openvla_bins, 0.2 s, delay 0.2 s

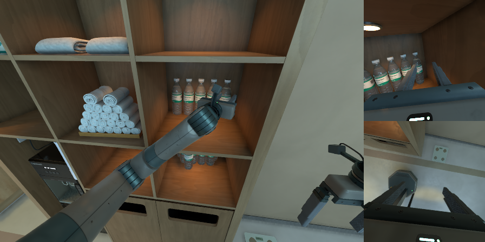R 414 285 382, 1 88 48, 99 4 -9, 128. L 197 -106 599, 53 -41 74, 85 25 -46, 53. Base. Head 6 29. Camera 1639, 0 -88 -48

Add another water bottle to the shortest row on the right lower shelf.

128 128 128 128 128 128 255 136 109 156 128 122 125 105 128 128 128 128 128
